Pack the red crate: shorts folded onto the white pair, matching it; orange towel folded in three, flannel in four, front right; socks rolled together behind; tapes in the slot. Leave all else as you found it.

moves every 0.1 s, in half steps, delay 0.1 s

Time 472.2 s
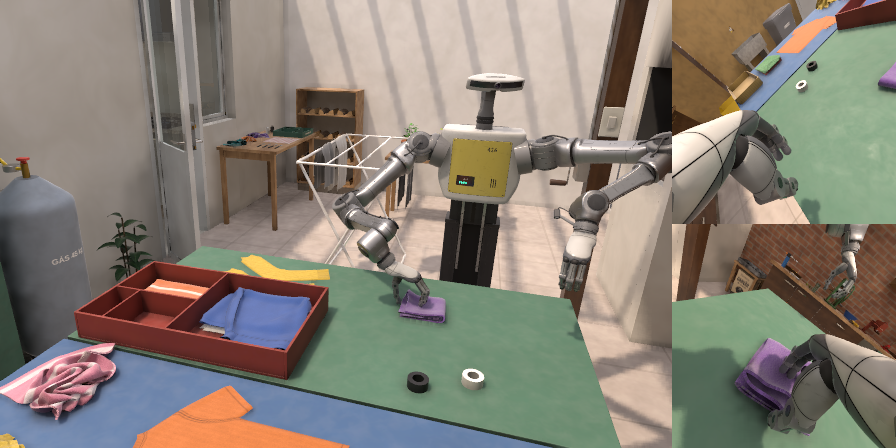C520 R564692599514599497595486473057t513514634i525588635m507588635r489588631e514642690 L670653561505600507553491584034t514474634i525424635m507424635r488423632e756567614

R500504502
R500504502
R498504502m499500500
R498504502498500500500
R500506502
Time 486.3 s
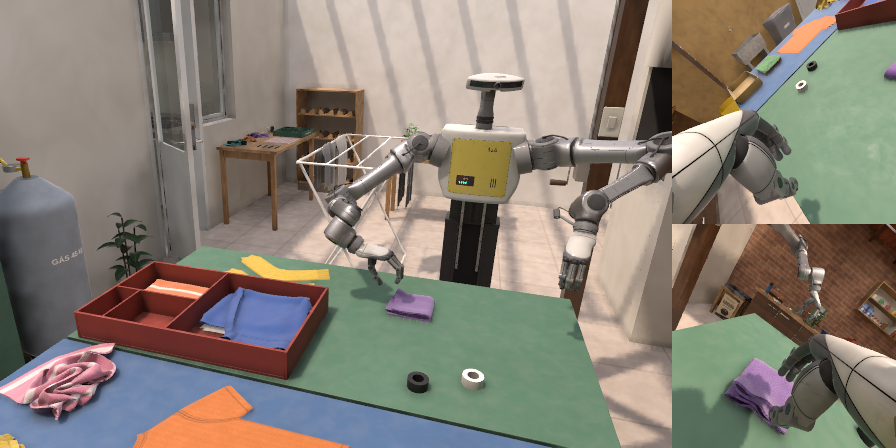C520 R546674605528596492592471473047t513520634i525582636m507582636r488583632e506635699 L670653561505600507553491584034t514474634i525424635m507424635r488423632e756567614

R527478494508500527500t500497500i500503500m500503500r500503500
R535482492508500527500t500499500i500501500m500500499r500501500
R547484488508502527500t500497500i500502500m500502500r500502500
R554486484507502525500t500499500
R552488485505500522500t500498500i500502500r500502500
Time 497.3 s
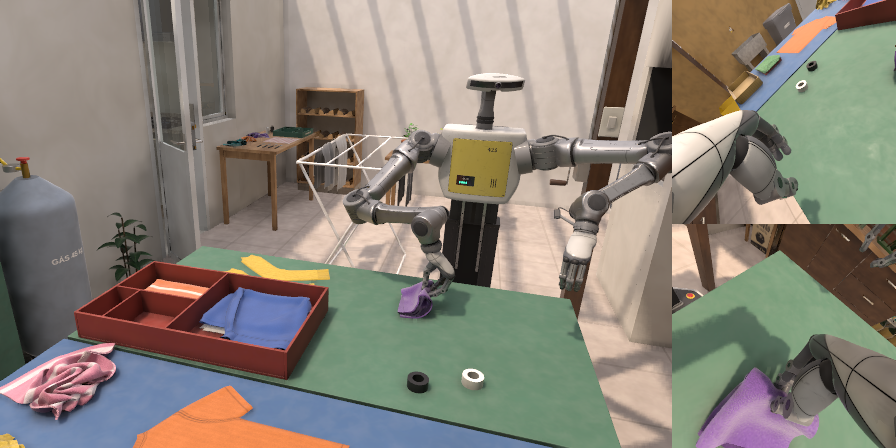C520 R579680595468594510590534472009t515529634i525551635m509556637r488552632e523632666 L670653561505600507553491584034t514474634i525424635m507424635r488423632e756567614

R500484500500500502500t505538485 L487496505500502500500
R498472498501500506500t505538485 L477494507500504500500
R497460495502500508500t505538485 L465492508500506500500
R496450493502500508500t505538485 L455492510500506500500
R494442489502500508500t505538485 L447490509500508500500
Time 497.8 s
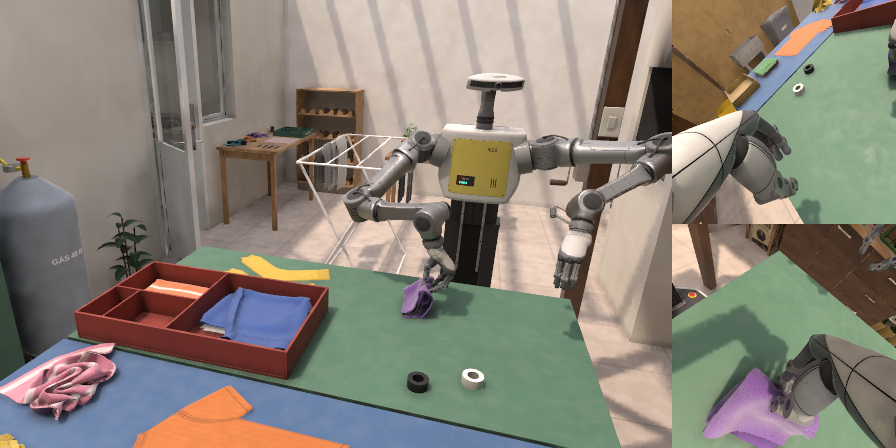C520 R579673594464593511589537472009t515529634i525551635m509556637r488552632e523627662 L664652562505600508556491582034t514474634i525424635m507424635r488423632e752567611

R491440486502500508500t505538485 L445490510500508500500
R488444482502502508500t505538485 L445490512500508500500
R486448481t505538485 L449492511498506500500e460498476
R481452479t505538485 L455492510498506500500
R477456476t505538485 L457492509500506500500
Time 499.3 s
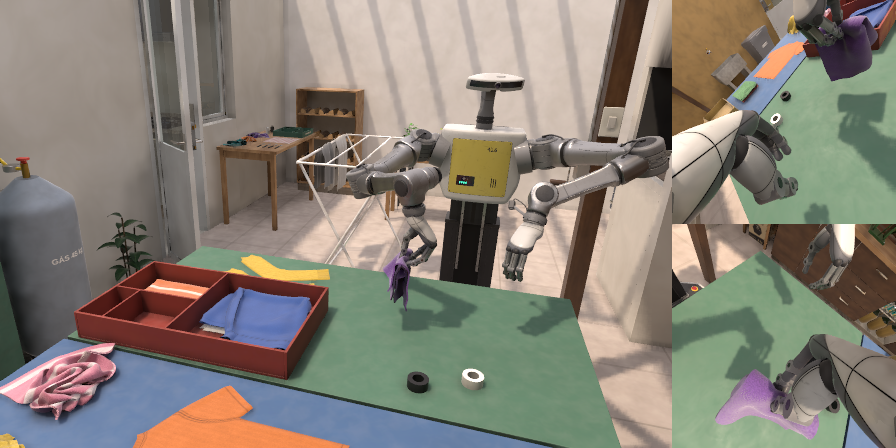C520 R553642570460591513587542472009t515529634i525551635m509556637r488552632e526602649 L631648566506600507567491574034t514474634i525424635m507424635r488423632e729567598

R467490478t505538485 L490496502
R477494487t505538485 L495498503e487494497
Rt505538485 L499498504500502500500e491496498
Rt505538485 Le498504498
Rt505538485
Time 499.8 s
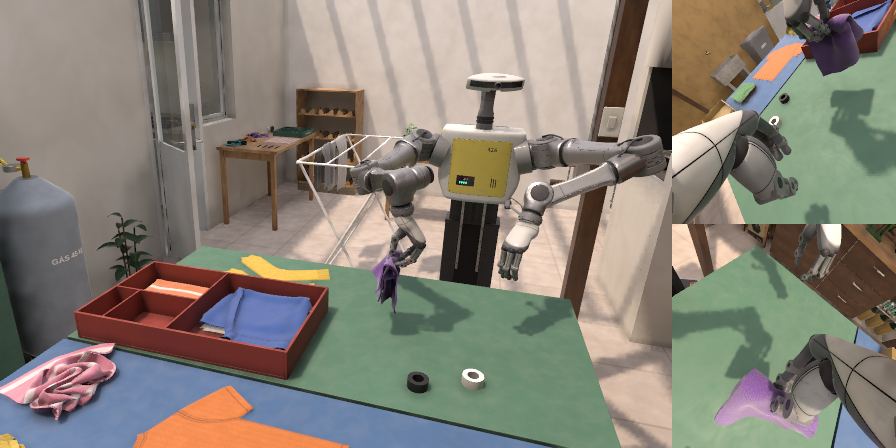C520 R546640565460591513586542472009t515529634i525551635m509556637r488552632e528599647 L629648567506600506567491573034t514474634i525424635m507424635r488423632e727567598

Rt505538485
Rt505538485
Rt505538485
Rt505538485
Rt505538485
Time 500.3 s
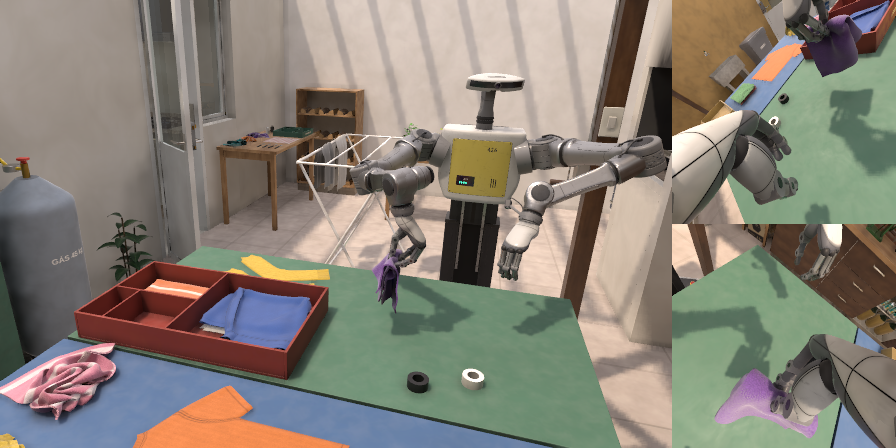C520 R546640565460591512586542472009t515529634i525551635m509556637r488552632e528599647 L629648567506600507567491573034t514474634i525424635m507424635r488423632e727567598

Rt505538485
Rt505538485
Rt505538485
Rt505538485
Rt505538485
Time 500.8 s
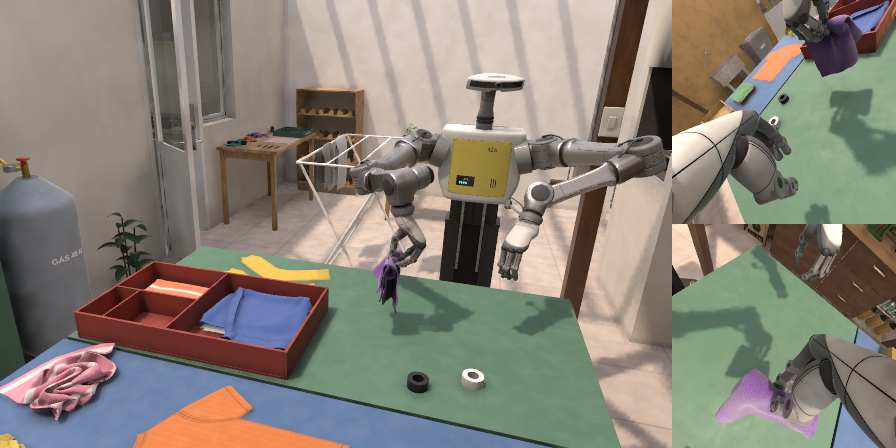C520 R546640565460591512586542472009t515529634i525551635m509556637r488552632e528599647 L629648567506600507567491573034t514474634i525424635m507424635r488423632e727567598

Rt505538485
Rt505538485
Rt505538485
Rt505538485
Rt505538485
Rt505538485
Rt505538485
Rt505538485
Rt505538485
Rt505538485 B500499500
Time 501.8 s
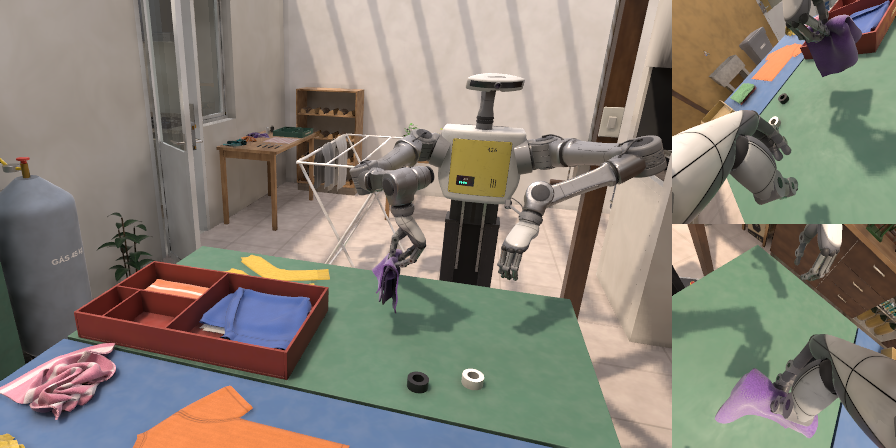C520 R546640565460591512586542472009t515529634i525551635m509556637r488552632e528599647 L629648567506600507567491573034t514474634i525424635m507424635r488423632e727567598

Rt505538485 B500495500
Rt505538485 L498498502 B501489500
Rt505538485 B502483500
Rt505538485 B502476500
Rt505538485 B502470500
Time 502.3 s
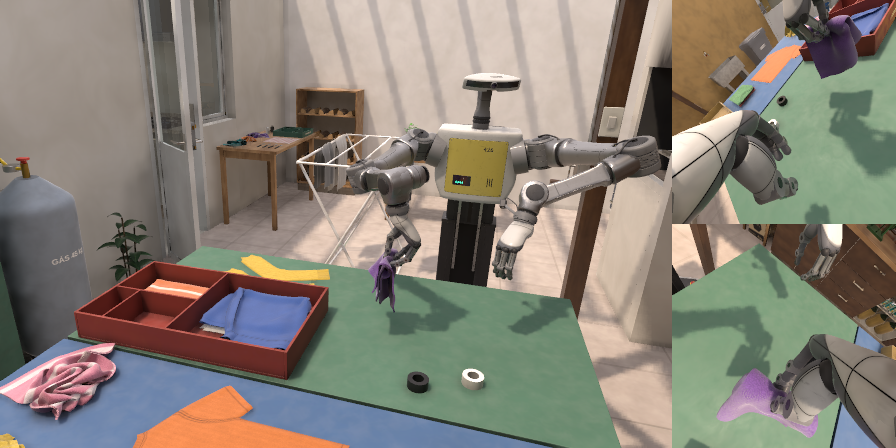C520 R540640567460591512586542472009t515529634i525551635m509556637r488552632e521599649 L623648568506600507568491573034t514474634i525424635m507424635r488423632e720567599

Rt505538485 B502465500
Rt505538485 B503460500
Rt505538485 B503454500
Rt505538485 B504450500
Rt505538485 B504445499
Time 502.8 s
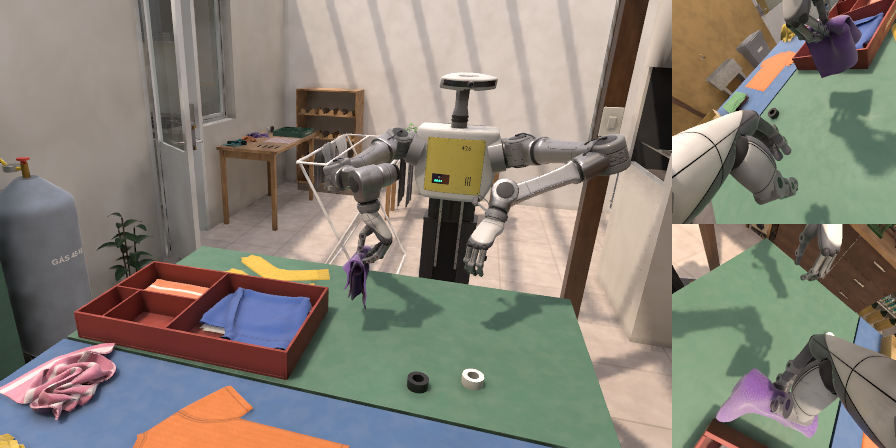C520 R518640572460591512586542472009t515529634i525551635m509556637r488552632e499599654 L601648573506600507567491573034t514474634i525424635m507424635r488423632e698567605

Rt505538485 B504441499
Rt505538485 B505438500
Rt505538485 B505434500
Rt505538485 B505431500
Rt505538485 B505430500
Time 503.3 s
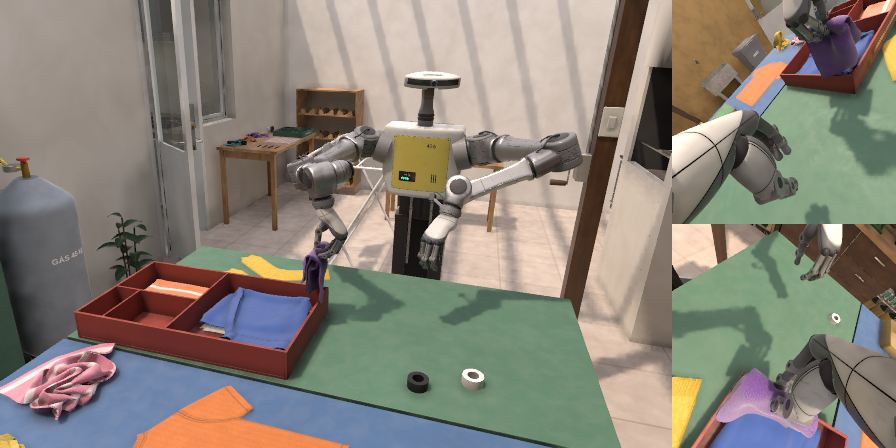C520 R484640580460591512586542472009t515529634i525551635m509556637r488552632e466599662 L567648581506600507568491573034t514474634i525424635m507424635r488423632e665567613

Rt505538485 B505428499
Rt505538485 B505426499
Rt505538485 B506426500
Rt505538485 B506426500
Rt505538485 B505427500
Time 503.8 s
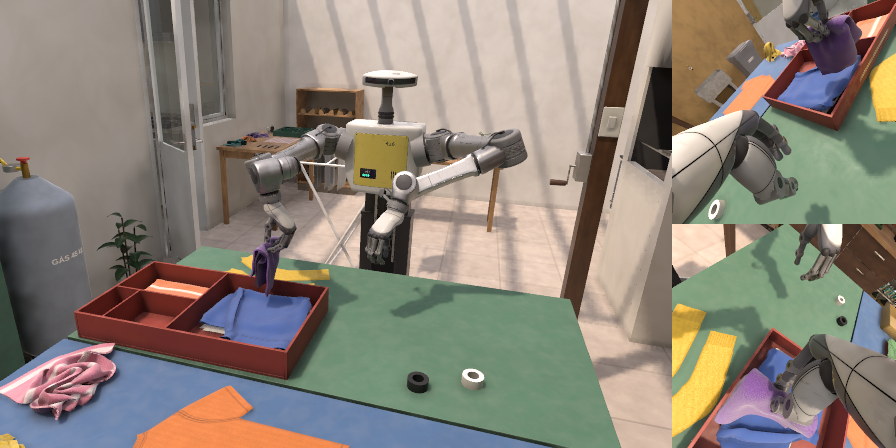C520 R445640590460591512586542472009t515529634i525551635m509556637r488552632e427599671 L528648591506600507568491573034t514474634i525424635m507424635r488423632e626567622

Rt505538485 B505428500
Rt505538485 B506429499
Rt505538485 B505431499
Rt505538485 B505434500
Rt505538485 B505437500
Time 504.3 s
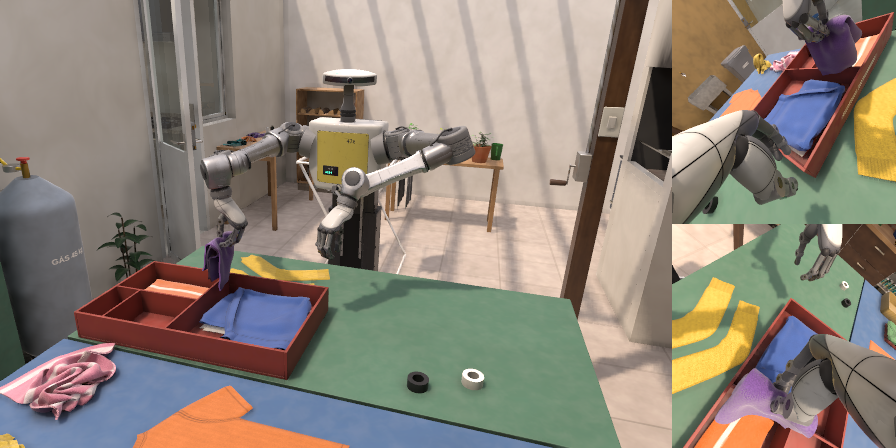C520 R408641599460591513586542472009t515529634i525551635m509556637r488552632e390599680 L491648600507600507568491573034t514474634i525424635m507424635r488423632e589567631

Rt505538485 B505440500
Rt505538485 B504444500
Rt505538485 B503448499
Rt505538485 B503453500
Rt505538485 B503459500
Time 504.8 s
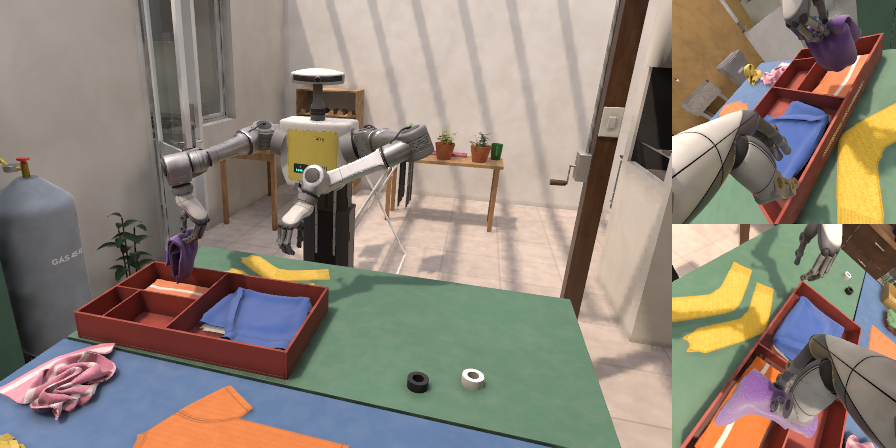C520 R379641606460591512586542472009t515529634i525551635m509556637r488552632e361599688 L462648607507600506568491573034t514474634i525424635m507424635r488423632e561567638

Rt505538485 B503464500
Rt505538485 B502469500
Rt505538485 B502475500
Rt505538485 B502481500
Rt505538485 B501487500
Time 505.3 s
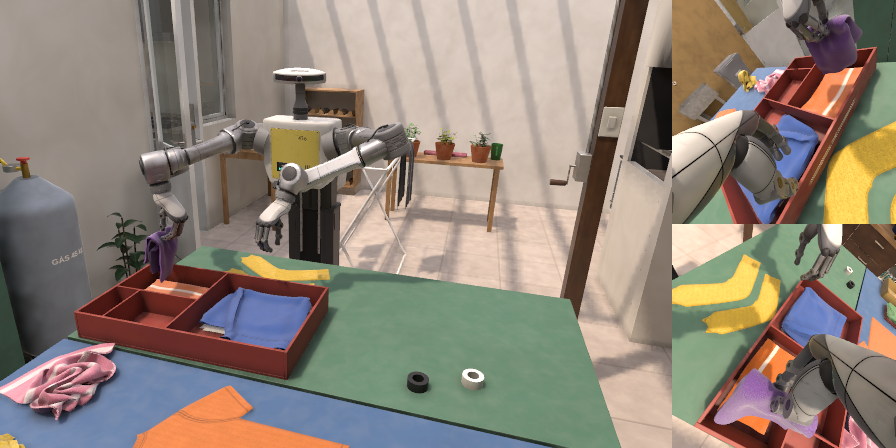C520 R364641609460591512586542472009t515529634i525551635m509556637r488552632e346599691 L446648610507600506568491573034t514474634i525424635m507424635r488423632e545567641

Rt505538485 B500493500
Rt505538485
Rt505538485
Rt505538485
Rt505538485
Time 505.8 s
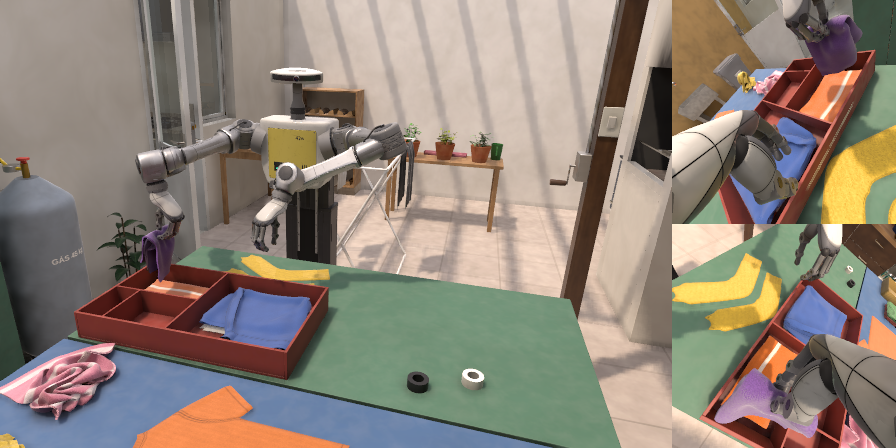C520 R363640610460591513586542472009t515529634i525551635m509556637r488552632e345599692 L446648611506600507568491573034t514474634i525424635m507424635r488423632e544567642

Rt505538485
Rt505538485
Rt505538485
Rt505538485
Rt505538485
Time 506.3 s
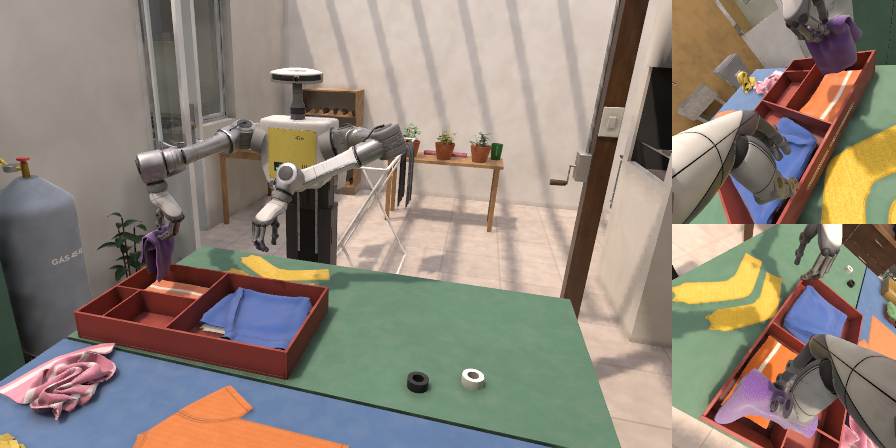C520 R363640610460591513586542472009t515529634i525551635m509556637r488552632e345599692 L445648611506600507568491573034t514474634i525424635m507424635r488423632e544567642

Rt505538485
Rt505538485
Rt505538485
Rt505538485
Rt505538485
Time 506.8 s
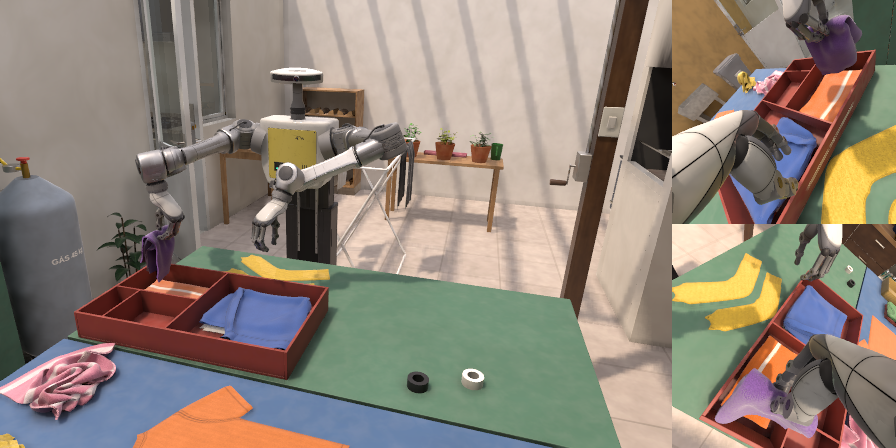C520 R363640610460591513586542472009t515529634i525551635m509556637r488552632e345599692 L445648611506600507568491573034t514474634i525424635m507424635r488423632e544567642

Rt505538485
Rt505538485
Rt505538485
R497500505t505538485
R493504504t505538485
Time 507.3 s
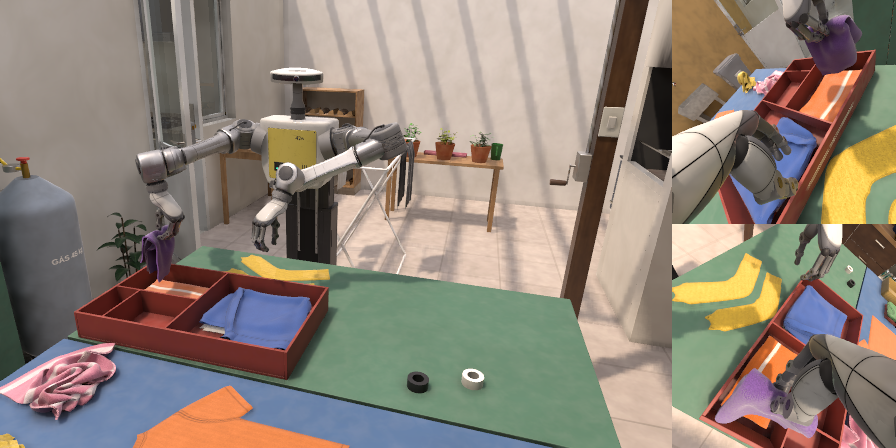C520 R363641610460591513586542472009t515529634i525551635m509556637r488552632e344599692 L445648611506600507568491573034t514474634i525424635m507424635r488423632e544567642

R487510505500498500500t505538485
R482516504t505538485
R480520504500498502500t505538485
R480524504500498502500t505538485
R482526504t505538485
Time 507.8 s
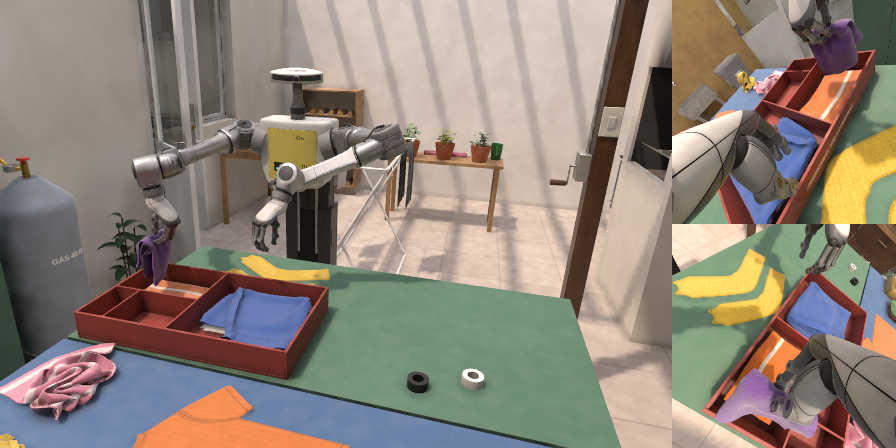C520 R358646610459591512587542473009t515529634i525551635m509556637r488552632e344601693 L445648611506600507568491573034t514474634i525424635m507424635r488423632e544567642

R486528503500498500500t505538485
R493530504t505538485
R499530504t505538485
R502530502t505538485
R506530501t505538485
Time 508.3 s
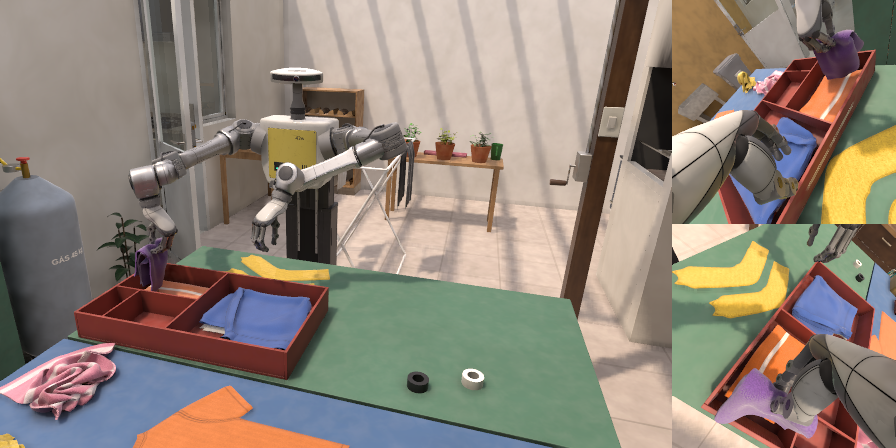C520 R356654610460591512587542474009t515529634i525551635m509556637r488552632e344605694 L445648611506600507568491573034t514474634i525424635m507424635r488423632e544567642

R510532500t505538485
R512532499t505538485
R512530499t505538485
R514528499t505538485
R518528498500500502500t505538485
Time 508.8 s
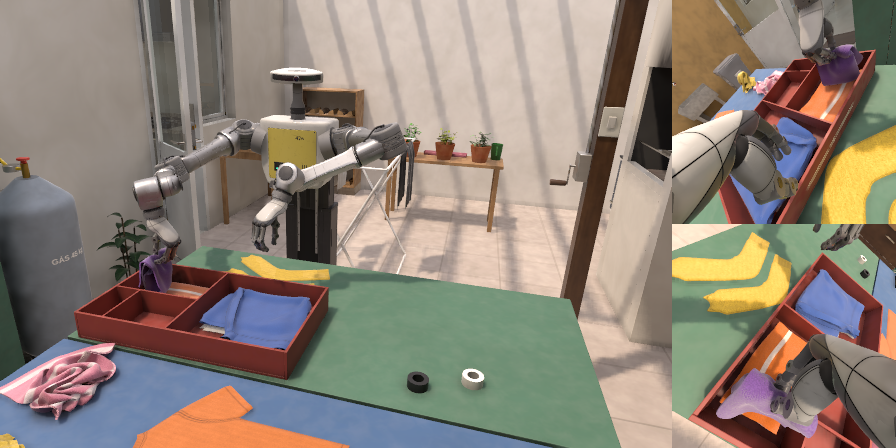C520 R359663609460591512587542474008t515529634i525551635m509556637r488552632e347610693 L445648611506600507568491573034t514474634i525424635m507424635r488423632e544567642

R520526498501500504500t505538485
R522526497t505538485
R523526495499498504500t505538485
R523524495499500504500t505538485
R524522497501500504500t505538485
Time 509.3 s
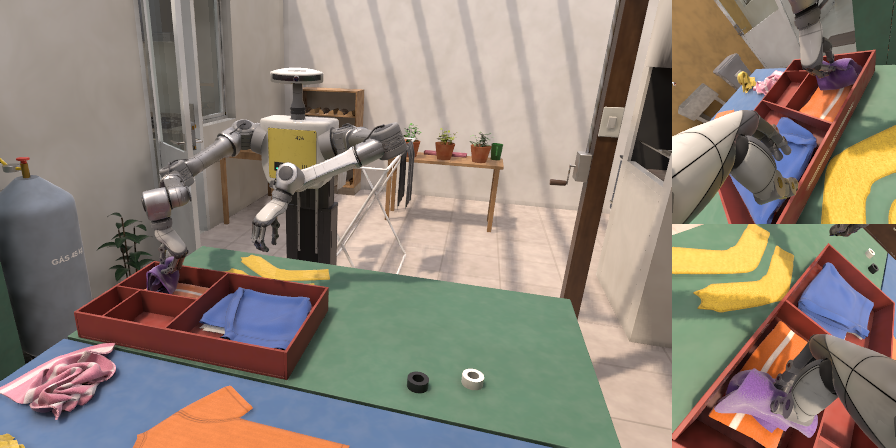C520 R365671607457589513586545474008t515529634i525551635m509556637r488552632e352613691 L445648611506600507568491573034t514474634i525424635m507424635r488423632e544567642

R522524497501500504500t505538485
R524524497501500504500t505538485
R524524497501500504500t505538485
R523522495499498504500t505538485
R526522497499498504500t505538485
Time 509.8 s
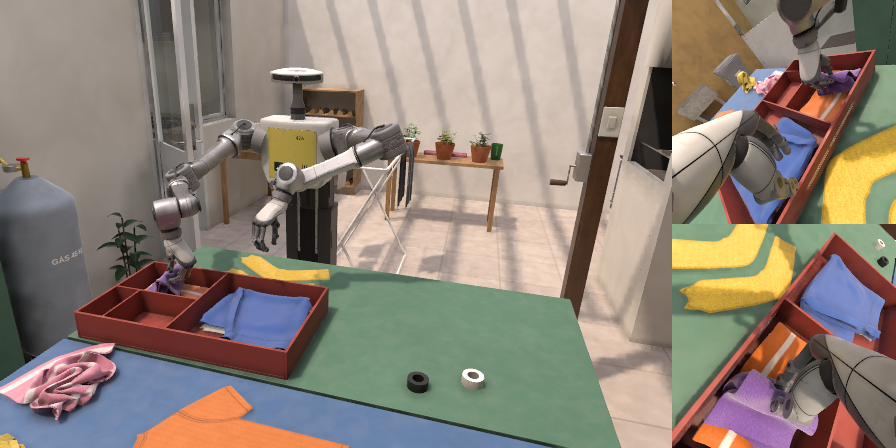C520 R371678605454588514584548475008t515529634i525551635m509556637r488552632e358616688 L445648611506600507568491573034t514474634i525424635m507424635r488423632e544567642

R524522497501500504500t505538485
R522520497t505538485
R520516496500500502500t505538485
R514514499t505538485
R510508500498500502500t505538485
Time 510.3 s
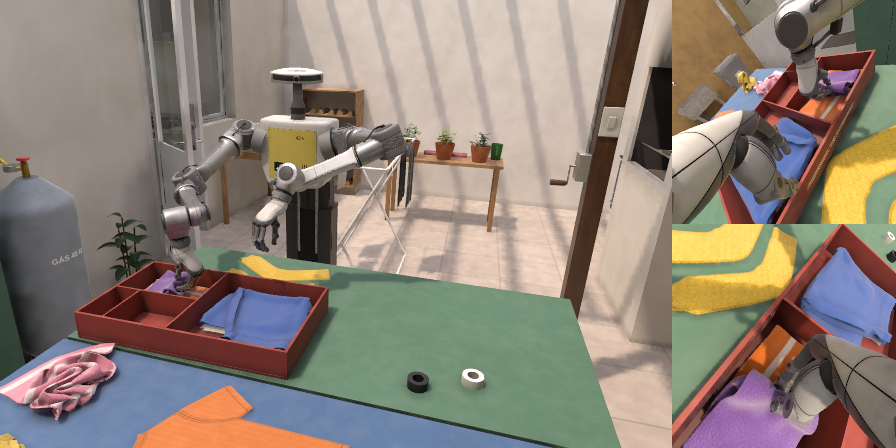C520 R376683604452587515583550475008t515529634i525551635m509556637r488552632e364618685 L445648611506600507568491573034t514474634i525424635m507424635r488423632e544567642

R507504503t505538485
Rt505538485
Rt505538485
Rt505538485
Rt505538485
Rt505538485
Rt505538485
Rt505538485
R499498506t505538485
Rt505538485
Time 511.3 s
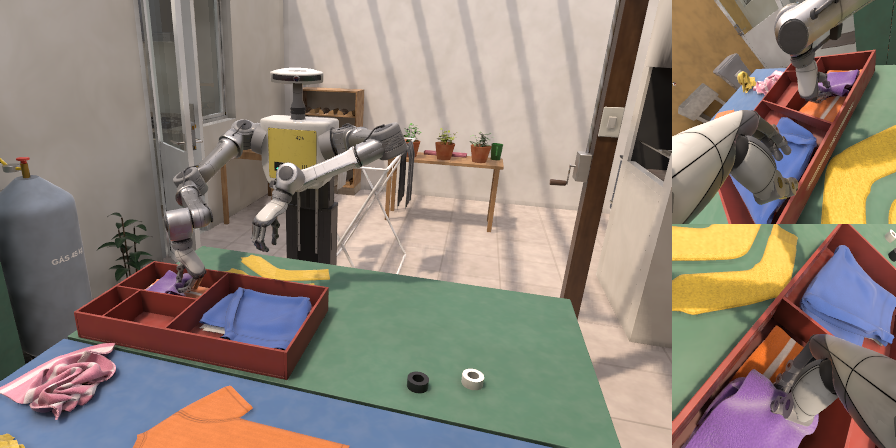C520 R377684604452587514583550475008t515529634i525551635m509556637r488552632e365619686 L445648611506600507568491573034t514474634i525424635m507424635r488423632e544567642

Rt505538485
Rt505538485
Rt505538485
R500498502502500502500t505538485
R502500502t505538485
R503502503500500502500t505538485
